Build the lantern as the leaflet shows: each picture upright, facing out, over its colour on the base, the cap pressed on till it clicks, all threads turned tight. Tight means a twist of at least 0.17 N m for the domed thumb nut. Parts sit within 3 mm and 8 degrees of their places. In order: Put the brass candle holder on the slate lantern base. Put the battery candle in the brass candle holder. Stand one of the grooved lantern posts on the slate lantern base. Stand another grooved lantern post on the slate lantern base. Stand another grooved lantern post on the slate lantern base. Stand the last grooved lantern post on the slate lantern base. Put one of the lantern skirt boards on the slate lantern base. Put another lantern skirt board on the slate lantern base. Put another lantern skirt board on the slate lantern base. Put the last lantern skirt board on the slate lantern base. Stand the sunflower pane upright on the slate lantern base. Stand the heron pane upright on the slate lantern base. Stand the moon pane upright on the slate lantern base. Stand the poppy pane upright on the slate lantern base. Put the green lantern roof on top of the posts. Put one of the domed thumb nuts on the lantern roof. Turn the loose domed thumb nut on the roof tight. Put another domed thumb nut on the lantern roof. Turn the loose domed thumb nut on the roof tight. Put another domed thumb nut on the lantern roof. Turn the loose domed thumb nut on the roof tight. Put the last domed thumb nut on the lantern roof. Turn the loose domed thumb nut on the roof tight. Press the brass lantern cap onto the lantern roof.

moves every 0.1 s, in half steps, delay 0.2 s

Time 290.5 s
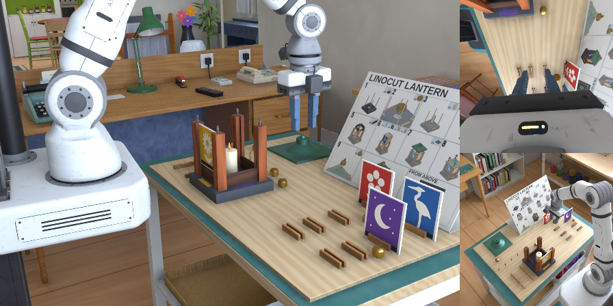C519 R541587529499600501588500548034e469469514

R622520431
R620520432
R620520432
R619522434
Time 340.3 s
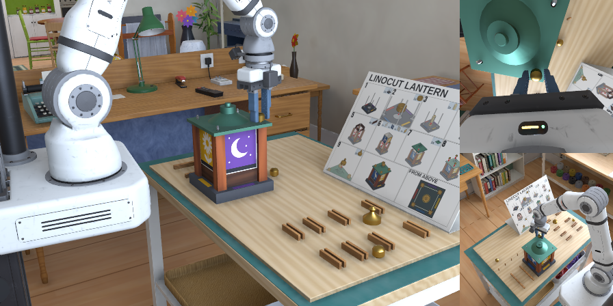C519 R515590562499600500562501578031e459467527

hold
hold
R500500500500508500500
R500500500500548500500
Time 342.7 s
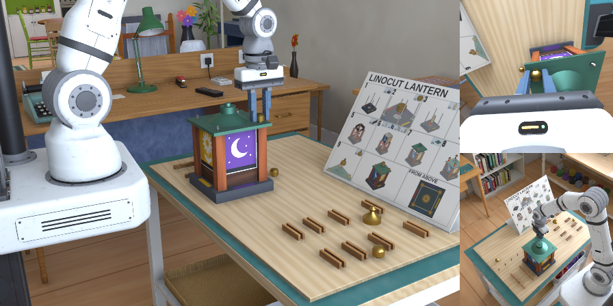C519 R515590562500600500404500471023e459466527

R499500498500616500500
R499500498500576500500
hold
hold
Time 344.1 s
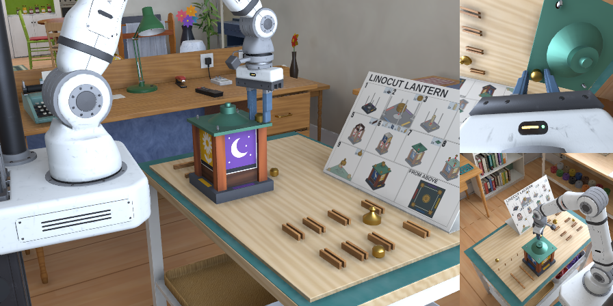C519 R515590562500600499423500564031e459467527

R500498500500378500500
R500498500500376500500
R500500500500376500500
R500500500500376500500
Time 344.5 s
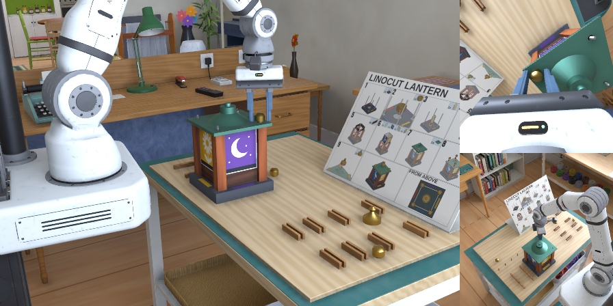C519 R515590562500600499400500494031e459467527

R500500500500374500500
R500500500500374500500
R500500500500376500500
R500500500500376500500
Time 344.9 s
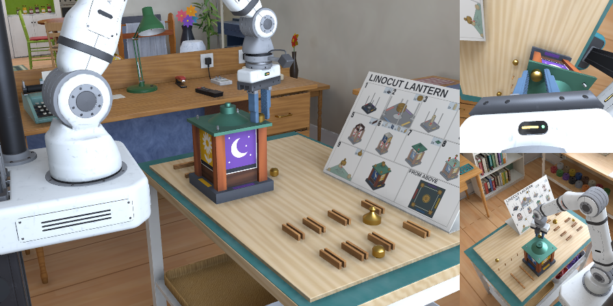C519 R515590562500600500442500418031e459466527

R500498500500376500500
R500498500498376501500
R500500500498376501500
R500500500500376500500
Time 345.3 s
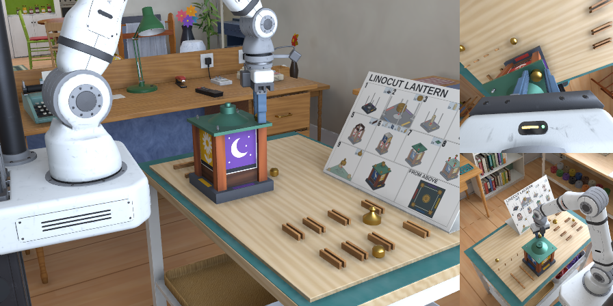C519 R515590562500600500527500404031e459466526

R498500499500376500500
R498500499500376500500
R500500500500376500500
R502500501500376500500
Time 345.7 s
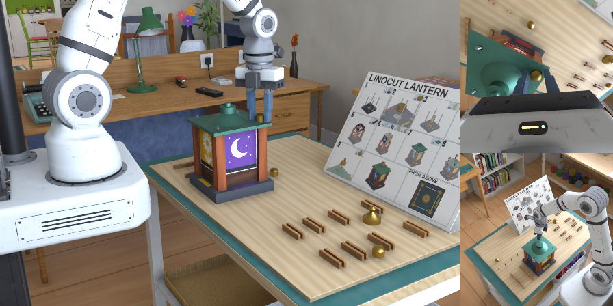C519 R515590562500600500591500460031e459467527

R500500500500374500500
R498500501500374500500
R500498500500376500500
R500498500500402500482
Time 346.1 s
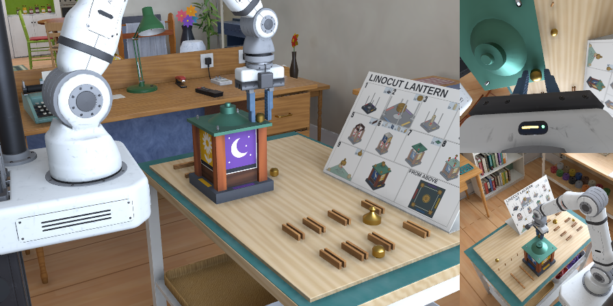C519 R515590562499600500589501546031e459467527

R499500498500450500500
hold
R500500500
hold
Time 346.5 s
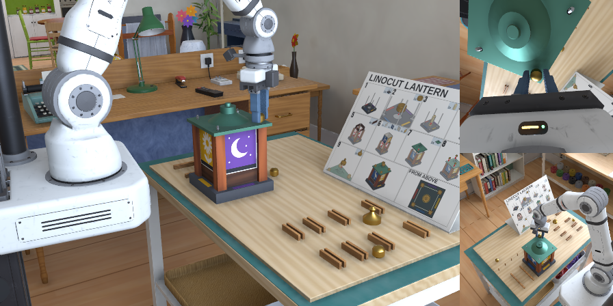C519 R515590562499600499551501586024e459467527

hold
R500500500500526500500
R500500500500574500500
R500500500500610500500
R500500500500622500500
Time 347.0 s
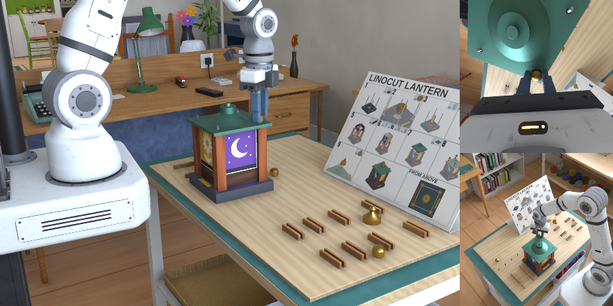C519 R515590562499600499562501578023e459467527

R500500500500624500500
R500500500500624500500
R500500500500624500500
R500500500500624500500
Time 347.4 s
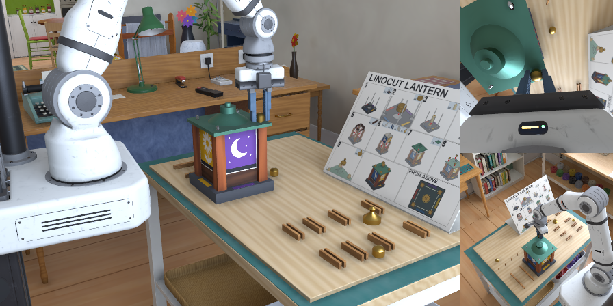C519 R515590562499600500599501514023e459467527

R500500500500624500500
R500500500500624500500
R500500500500624500500
R500500500500626500500
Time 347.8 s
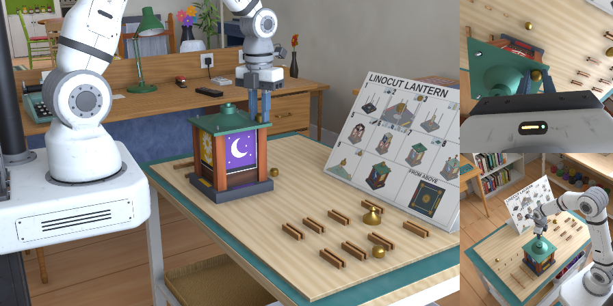C519 R515590562500600500574500433023e459467527

R500500500500626500500
R500500500500624500500
R500500500500624500500
R500500500500624500500
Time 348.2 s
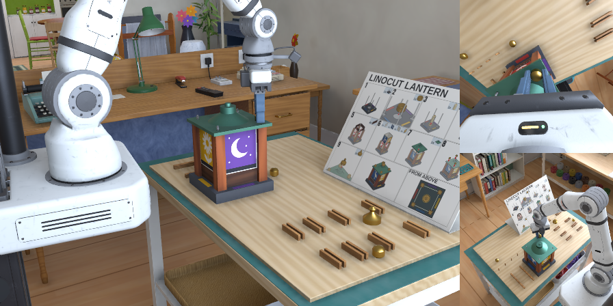C519 R515590562500600500494500400023e459467527

R500500500500624500500
R500500500500624500500
R500500500500624500500
R500500500500626500500
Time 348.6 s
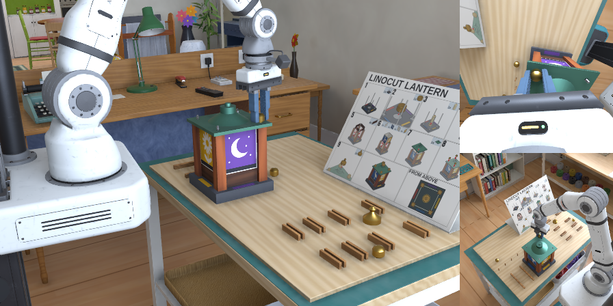C519 R515590562500600500419500441023e459467527

R500500500500626500500
R500500500500624500500
R500500500500598500500
R500500500500550500500
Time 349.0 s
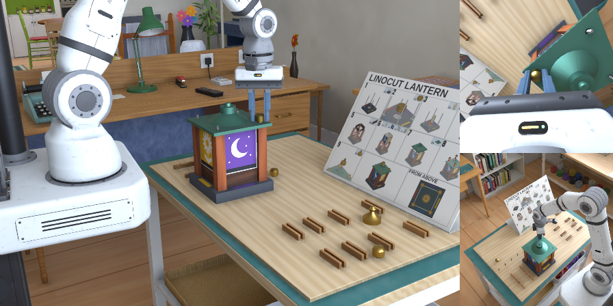C519 R515591562500600499404500526023e459467527

R500500500500514500500
hold
hold
R500500500500500500510
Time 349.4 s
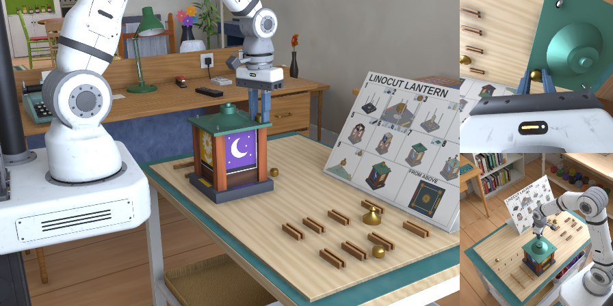C519 R515591562500600499424500565023e459467527

R500500500500500500508
hold
hold
R500500500500476500500
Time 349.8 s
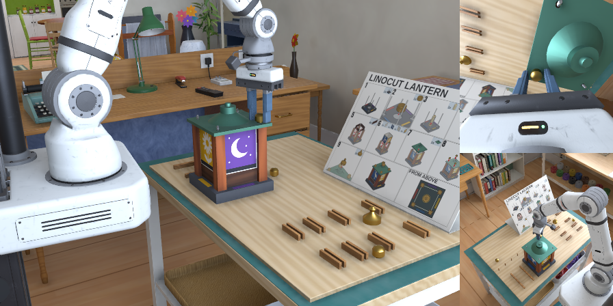C519 R515591562500600499424500565033e459467527

R500500500500430500500
R500500500500396500500
R499498498500384500500
R499498498500382500500
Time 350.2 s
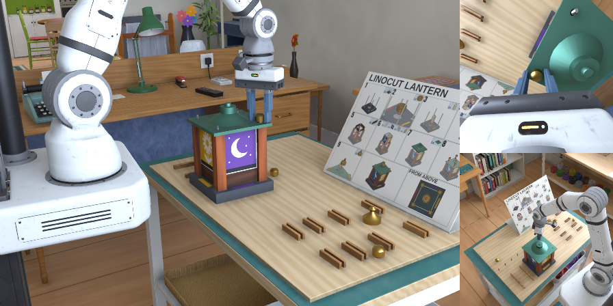C519 R515591562500600499408500538031e459467527

R500500500500382500500
R500500500500382500500
R500500500500382500500
R500500500500382500500
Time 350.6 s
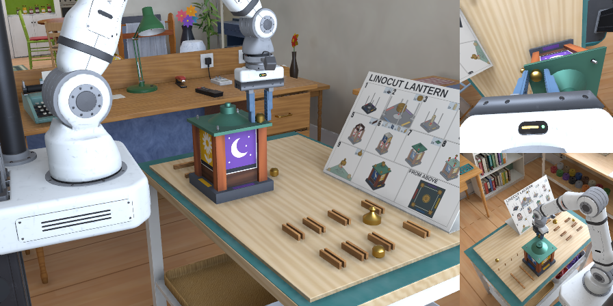C519 R515591562500600500415500448031e459467527

R500500500500382500500
R500500500500382500500
R500498500500382500500
R500498500498382501500
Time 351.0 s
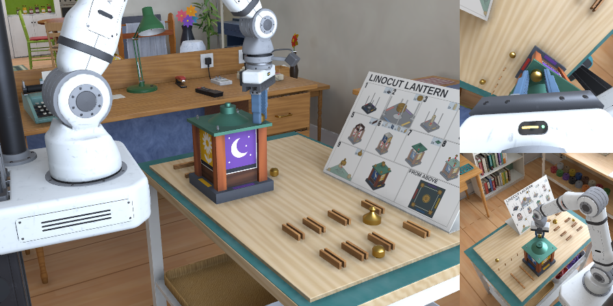C519 R515591562500600500472500404031e459467527

R500500500498384501500
R500500500500384500500
R500500500500382500500
R500500500500382500500
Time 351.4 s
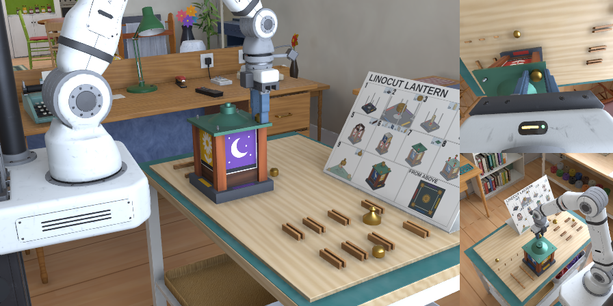C519 R515591562500600499553500415031e459467527

R500500500500382500500
R500500500500382500500
R499498498500382500500
R498500501500382500500
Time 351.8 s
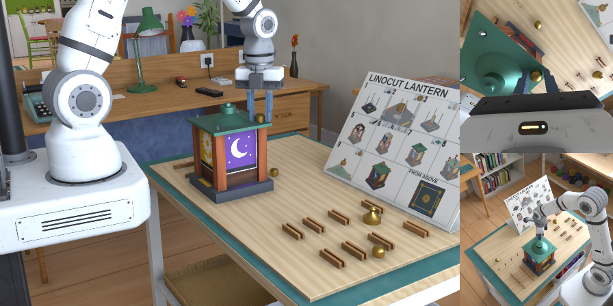C519 R515591562500600500598500483031e460467527

R500500500500382500500
R500500500500408500482
R500498500500452500500
hold
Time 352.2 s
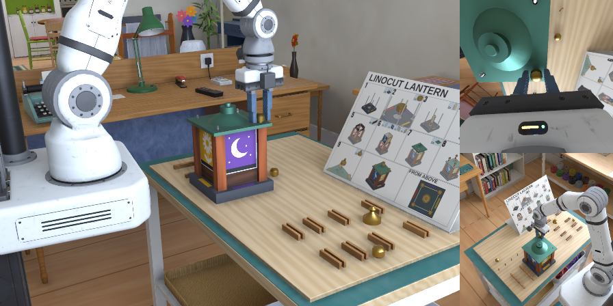C519 R515591562499600500579501561031e460467527

hold
R500500500
hold
R500500500500524500500
R500500500500568500500
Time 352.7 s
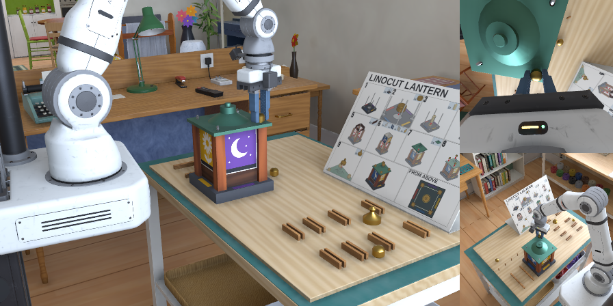C519 R515590562499600500571501570023e459467527

R500500500500602500500
R500500500500612500500
R500500500500614500500
R500500500500614500500
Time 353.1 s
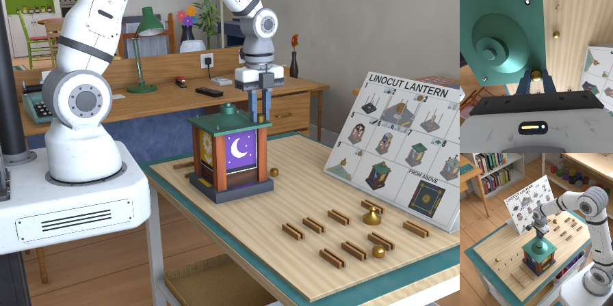C519 R515591562499600500593501536023e459467527

R500500500500614500500
R500500500500614500500
R500500500500614500500
R500500500500614500500
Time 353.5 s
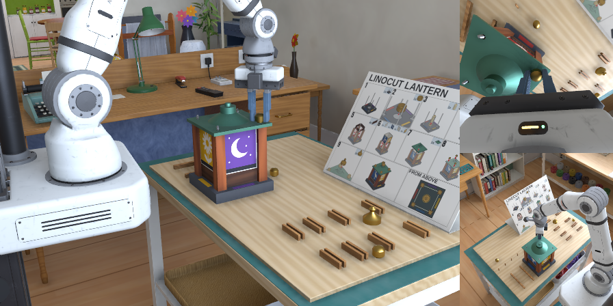C519 R515591562499600500590500457023e459467527

R500500500500616500500
R500500500500616500500
R500500500500614500500
R502500499500614500500
